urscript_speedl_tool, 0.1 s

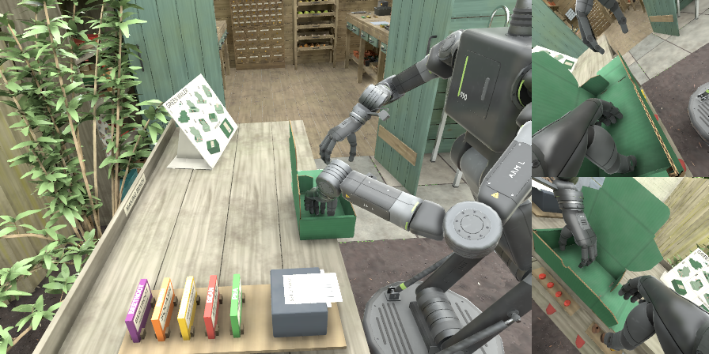R 215 558 1031, -6 100 -8, -96 -8 -26, 70, tips 15 4 124, 21 89 125, 5 89 126, -12 90 121, -27 89 109. L 139 641 823, -1 100 -3, 15 -3 -99, 70, tips 15 -4 124, 21 -89 126, 4 -88 125, -12 -90 122, -28 -92 108. Base. Camera 1519, -3 51 86, 100 5 0

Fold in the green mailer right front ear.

speedl(in_tool([-0.013, -0.180, 0.012, 0.00, 0.08, -0.04]), a=5) # right
rq_move(68) # right
set_thumb([0.000, 0.000, 0.000]) # right
set_index([0.000, 0.000, 0.000]) # right
set_middle([0.000, 0.000, 0.000]) # right
set_ring([0.000, 0.000, 0.000]) # right
set_little([0.000, 0.000, 0.000]) # right
speedl(in_tool([0.000, 0.000, 0.000, 0.00, 0.00, 0.00]), a=5) # left
rq_move(59) # left
set_thumb([0.000, 0.000, 0.000]) # left
set_index([0.000, 0.000, 0.000]) # left
set_middle([0.000, 0.000, 0.000]) # left
set_ring([0.000, 0.000, 0.000]) # left
set_little([0.000, 0.000, 0.000]) # left
set_base([0.000, 0.000, 0.00])
